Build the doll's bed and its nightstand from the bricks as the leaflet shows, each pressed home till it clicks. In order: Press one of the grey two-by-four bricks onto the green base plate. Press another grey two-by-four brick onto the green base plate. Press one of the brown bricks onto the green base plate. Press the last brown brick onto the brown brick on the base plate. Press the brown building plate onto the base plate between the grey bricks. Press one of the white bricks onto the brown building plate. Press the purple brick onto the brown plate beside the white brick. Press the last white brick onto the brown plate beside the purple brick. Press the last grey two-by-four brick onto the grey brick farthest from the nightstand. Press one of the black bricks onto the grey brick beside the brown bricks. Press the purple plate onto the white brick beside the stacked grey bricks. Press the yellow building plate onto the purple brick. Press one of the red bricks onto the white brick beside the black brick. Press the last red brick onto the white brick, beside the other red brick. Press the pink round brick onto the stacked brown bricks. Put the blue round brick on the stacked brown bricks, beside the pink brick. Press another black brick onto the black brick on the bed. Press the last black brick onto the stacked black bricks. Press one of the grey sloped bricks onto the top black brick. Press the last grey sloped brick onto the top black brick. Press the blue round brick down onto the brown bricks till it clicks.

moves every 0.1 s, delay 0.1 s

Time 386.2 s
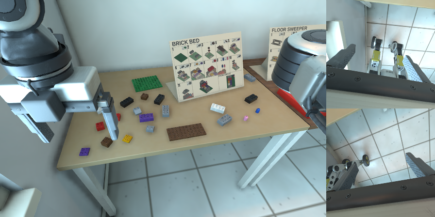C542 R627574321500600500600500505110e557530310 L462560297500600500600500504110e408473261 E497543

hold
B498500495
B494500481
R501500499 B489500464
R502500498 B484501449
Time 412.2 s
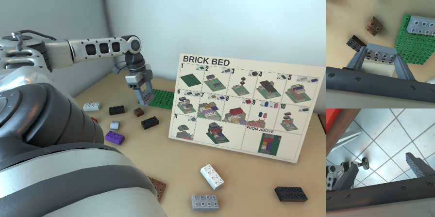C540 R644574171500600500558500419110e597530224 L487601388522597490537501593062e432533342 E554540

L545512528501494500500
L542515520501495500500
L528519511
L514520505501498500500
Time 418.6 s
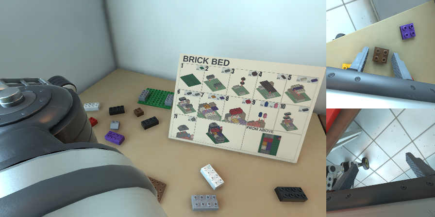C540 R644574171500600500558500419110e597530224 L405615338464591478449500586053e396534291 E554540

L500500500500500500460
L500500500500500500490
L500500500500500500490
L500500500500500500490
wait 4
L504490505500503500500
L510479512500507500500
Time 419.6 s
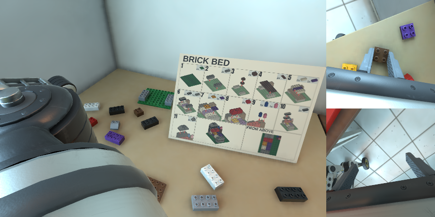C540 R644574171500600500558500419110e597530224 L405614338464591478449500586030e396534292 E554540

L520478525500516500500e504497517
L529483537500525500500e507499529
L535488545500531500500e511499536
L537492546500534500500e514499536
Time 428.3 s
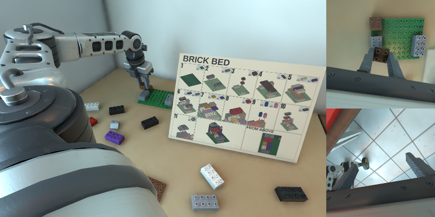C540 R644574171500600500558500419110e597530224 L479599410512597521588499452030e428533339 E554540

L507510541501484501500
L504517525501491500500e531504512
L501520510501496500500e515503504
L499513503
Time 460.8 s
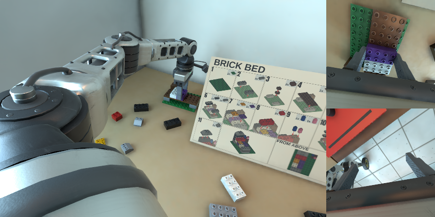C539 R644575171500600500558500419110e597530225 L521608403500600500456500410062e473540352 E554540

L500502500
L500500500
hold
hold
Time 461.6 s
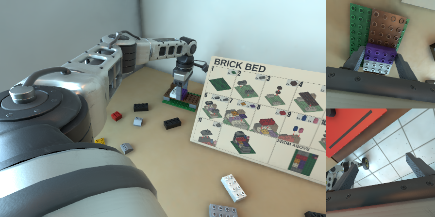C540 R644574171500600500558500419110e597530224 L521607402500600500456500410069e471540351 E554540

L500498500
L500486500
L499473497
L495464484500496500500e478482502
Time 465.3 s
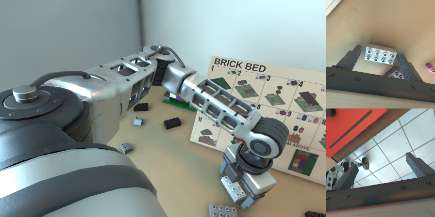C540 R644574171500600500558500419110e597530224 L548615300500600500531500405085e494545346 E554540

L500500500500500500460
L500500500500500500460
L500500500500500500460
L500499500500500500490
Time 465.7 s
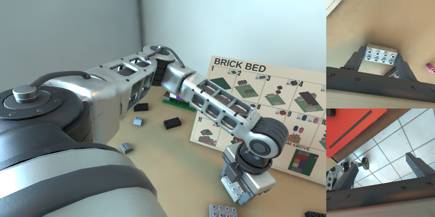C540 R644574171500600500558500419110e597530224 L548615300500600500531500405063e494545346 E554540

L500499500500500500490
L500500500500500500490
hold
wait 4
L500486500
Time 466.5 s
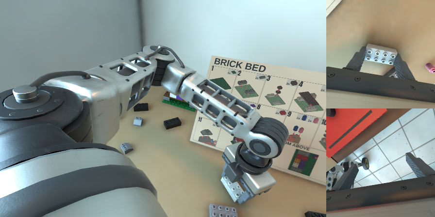C540 R644574171500600500558500419110e597530224 L548615300500600500531500405062e494545346 E554540

L498471502500502500500e496483504
L491459509500504500500e487476507
L484454516500507500500e475474510
L477455525500508501500
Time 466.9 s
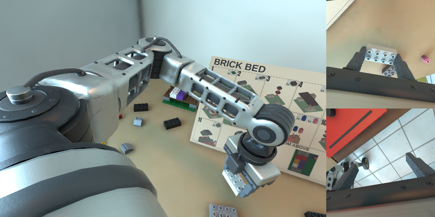C540 R644574171500600500558500419110e597530224 L545602303500600500527500404062e488536349 E554540

L473458532500509501500
L472464538500510500500
L472468542500511500500
L474473547500511501500
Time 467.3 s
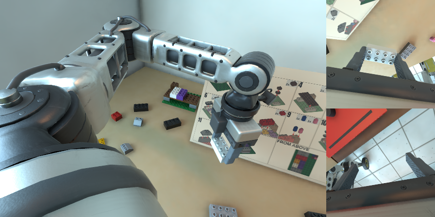C540 R644575171500600500558500419110e597530224 L536586315501600500515500401062e473531351 E554540

L476477551500511501500
L480481554500511501500
L483485556501511501500
L487490558501512500500
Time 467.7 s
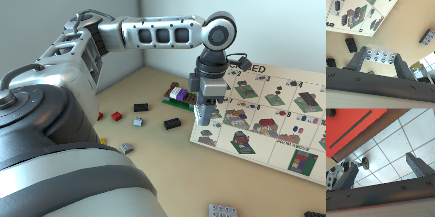C540 R644574171500600500558500419110e597530224 L525576337500600499498499400062e455529350 E554540

L492494559501512500500
L496499560501511500500e503496500
L501504560501511500500
L506510560501511500500
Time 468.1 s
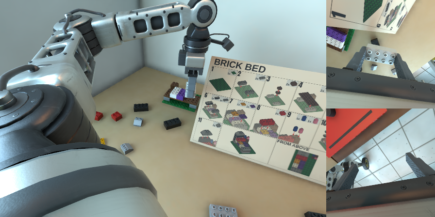C540 R644574171500600500558500419110e597530224 L521572362500600499481499402062e451529349 E554540

L509517558501510501500
L513525553501510500500
L515533547501510500500
L513541536502508500500
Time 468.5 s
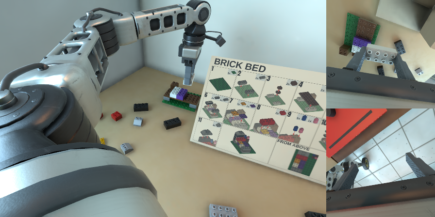C540 R644574171500600500558500419110e597530224 L525579387500600498466498406062e463529351 E554540

L510544524502507500500
L506539513
L504530504501502500500
L502517500
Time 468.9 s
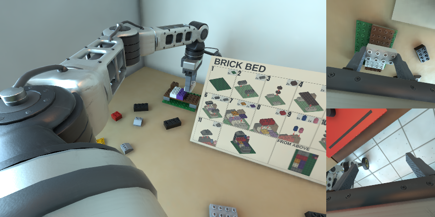C540 R644574171500600500558500419110e597530224 L529596398500600499457499410062e474536351 E554540

hold
hold
hold
L500505500
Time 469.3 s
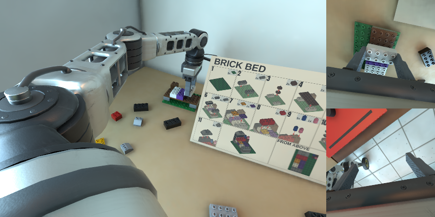C540 R644574171500600500558500419110e597530224 L529600398500600500456500410062e475537351 E554540

L500510500
L500513500
L500512500
L499508500
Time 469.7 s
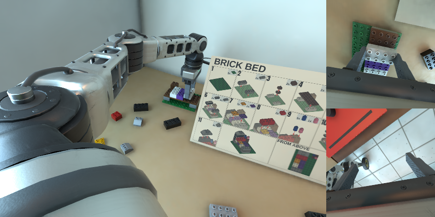C540 R644574171500600500558500419110e597530224 L529605398500600500456500410062e476540351 E554540

L498504501
L498503501
L500505500
L500506500
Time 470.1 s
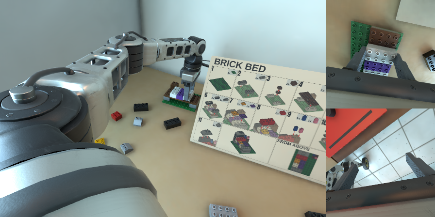C540 R644574171500600500558500419110e597530224 L528606398500600500456500410062e475540351 E554540

L500509500
L500514500e502502499
L500519500
L500517500
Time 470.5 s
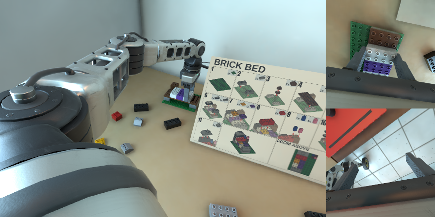C540 R644574171500600500558500419110e597530225 L529608399501600500456500410062e476541351 E554540

L500516500
L500509500
L500502500
L500500500
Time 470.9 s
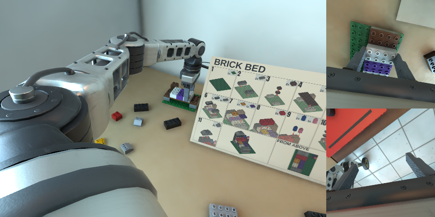C540 R644574171500600500558500419110e597530224 L529607398501600500456500410062e476540351 E554540

hold
hold
L500500500500500501510
L500500500500500501507
hold
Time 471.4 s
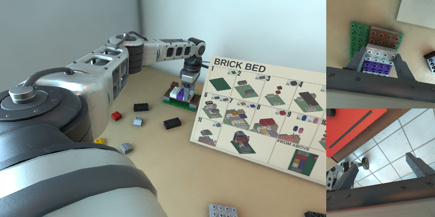C540 R644574171500600500558500419110e597530224 L529607398500600500456500410068e476540351 E554540

hold
L500498500
L500487500
L499473498500499500500
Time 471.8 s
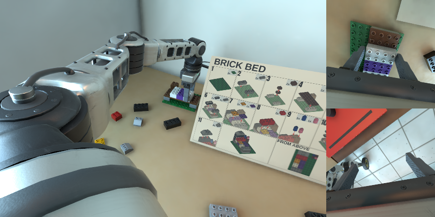C540 R644574171500600500558500419110e597530224 L529607398500600500456500410069e476540351 E554540

L494461490500492501500
L489456480500485502516
L484462467501481502500
Re500500499 L481471455501478503500e461487497
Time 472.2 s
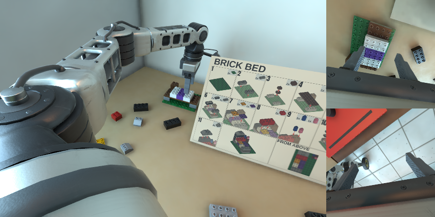C540 R644574171500600500558500419110e597530224 L526592394498600500466500406071e469534351 E554540

L481480447500476503500
L484488443499475503500
L487495442498474503500
L490500440498473504500
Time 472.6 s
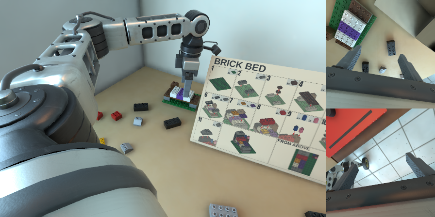C540 R644574171500600500558500419110e597530224 L519582373494600501500501400085e453530350 E554540

L494504439498473504500
L498507438498472504500
L501509439497472504500
L505511439497472503500e512500502
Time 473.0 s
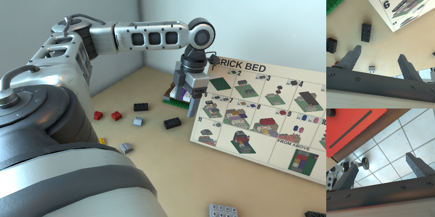C540 R644574171500600500558500419110e597530224 L516583347490599497540501408085e449531349 E554540

L509513439497472503500e518501505
L512514440496473503500e526503505
L515517442496473502500e532505504
L518518443496474502500e535507504
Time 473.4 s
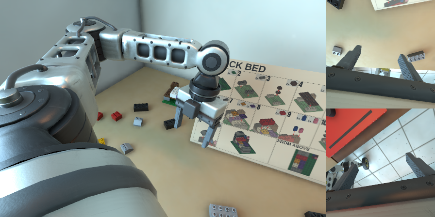C540 R644574171500600500558500419110e597530224 L519588321489599489573501432085e457532350 E554540

L522520445496475501500e540510502
L524522447496477501500e544513499
L525523452496479501500e545516495
L524523459497482500500e540516493
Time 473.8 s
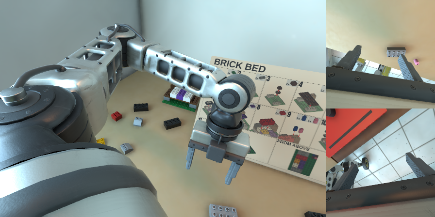C540 R644574171500600500558500419110e597530224 L529598295492598480594500467085e479538350 E554540

L519522470498487500500
L513519481498491500500
L507512491
hold
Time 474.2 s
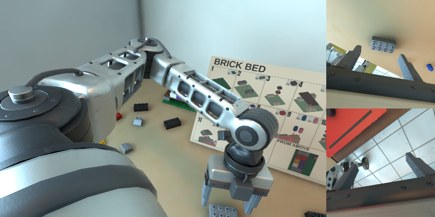C540 R644574171500600500558500419110e597530224 L536605284495597477599501483085e488542348 E554540

hold
hold
L500507500
L500514501
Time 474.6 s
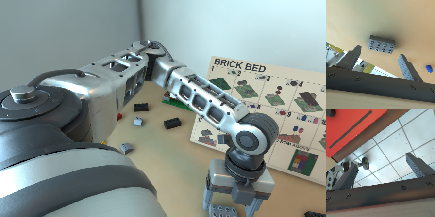C540 R644574171500600500558500419110e597530224 L536607284496597476599500484085e488543348 E554540

L500517501
L500516500
L500512499
L500506500
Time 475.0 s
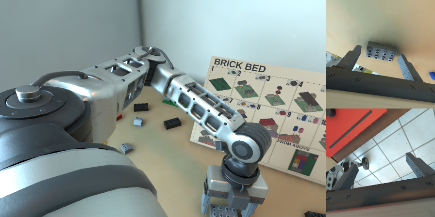C540 R644574171500600500558500419110e597530224 L536614284496597476599500484085e488546347 E554540

L500502500
hold
L500500500500500500460
L500500500500500500460
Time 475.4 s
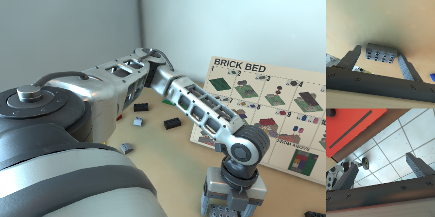C540 R644574171500600500558500419110e597530224 L536615284496597476599500484080e488547347 E554540

L500500500500500500460
L500500500500500500490
L500500500500500500490
L500500500500500500490
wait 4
L501486501500499500500
L501470504500497500500
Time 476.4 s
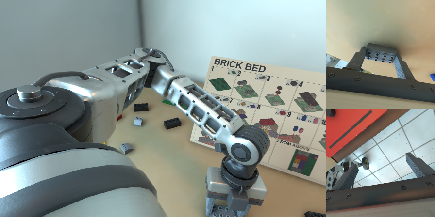C540 R644574171500600500558500419110e597530224 L536614284496597476599500484062e488547347 E554540

L502457513500494500500
L502450522500492500500e481471508
L503448530500490500500
L503450536500489500500
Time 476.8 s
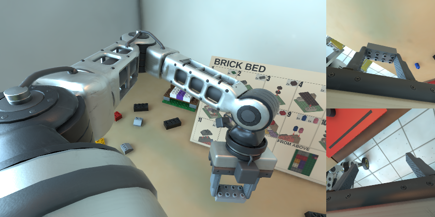C540 R644574171500600500558500419110e597530224 L537595291499597476600499494062e483538350 E554540

L504453540500488501500
L504455543500488501500
L504457545500487500500
L503459547500487500500
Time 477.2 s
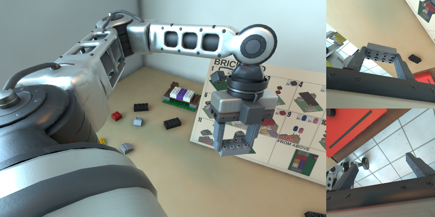C540 R644574171500600500558500419110e597530224 L539574309503597476599500512062e473529351 E554540

L503461548500487500500
L502462550500486501500
L502465552501486501500e496486498
L502467553501486500500
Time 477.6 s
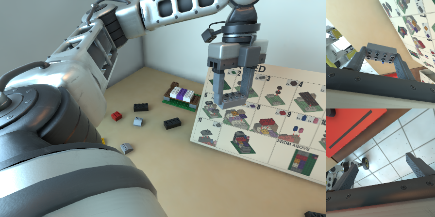C540 R644574171500600500558500419110e597530224 L540557330508597476594500533062e467524351 E554540

L501470554501486500500
L500473556501485500500
L500479559501485500500
L499486561501486500500
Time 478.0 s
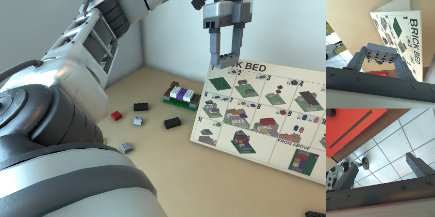C540 R644574171500600500558500419110e597530224 L540543354513597478585500553062e468519350 E554540

L498499562501486500500
L496512560501486501500
L496530552502486501500e511503500
L496545542502487500500
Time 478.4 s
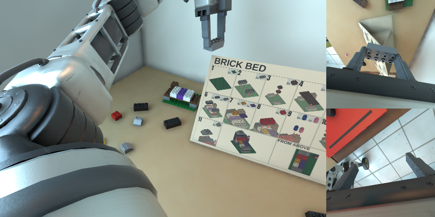C540 R644574171500600500558500419110e597530224 L539544380517597481572501569062e475517349 E554540

L496555531501487500500
L497561522501487501500
L498563515501488501500
L498562509501489500500
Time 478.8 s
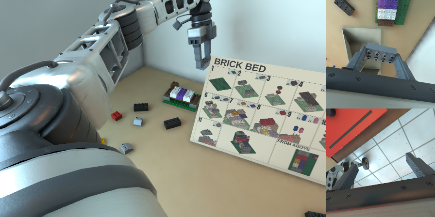C540 R644574171500600500558500419110e597530224 L537568392519597485558501582062e475525351 E554540

L498559505501490500500
L499554503500492500500e495519499
L500544502500495500500e500513499
L500531501500497500500
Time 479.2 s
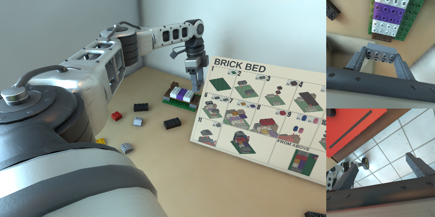C540 R644574171500600500558500419110e597530224 L537594394521597488546501589062e473536351 E554540

L500516500
hold
hold
L500500500
L500501500
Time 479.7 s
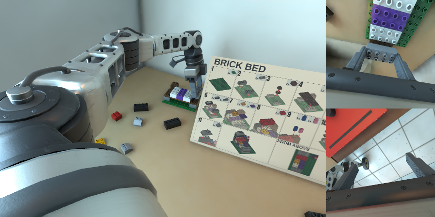C540 R644574171500600500558500419110e597530224 L537599395521597489544501590062e473538351 E554540

L500505500501500499500
L500509500
L499511500500500499500
L499511500
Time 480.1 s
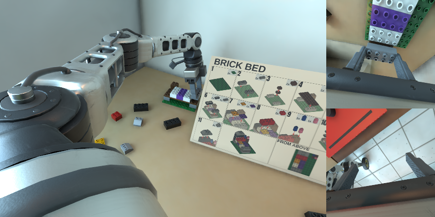C540 R644574171500600500558500419110e597530224 L537602395522597490544499590062e473540351 E554540

L499508501
L498505501
L499504501
L499505500
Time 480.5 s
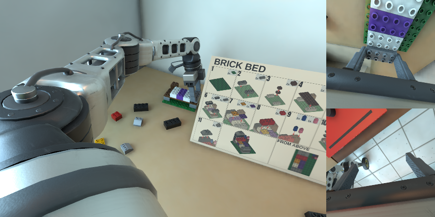C540 R644574171500600500558500419110e597530224 L536605395523597489544500590062e473541351 E554540

L500506500
L500508499
L501514499
L501518499
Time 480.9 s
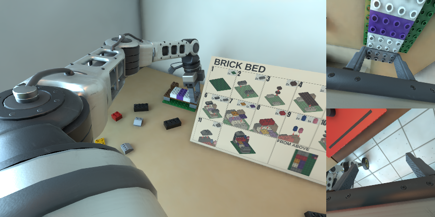C540 R644574171500600500558500419110e597530225 L536606395523597489544499590062e473541351 E554540

L501517499
L501515499
L500508499
L500501500
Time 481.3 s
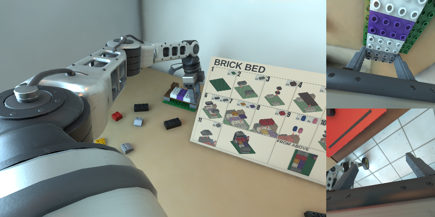C539 R644575171500600500558500419110e597530225 L536607396523597489544499590062e474542351 E554540

L500500500
hold
hold
hold
L499500500500500500510
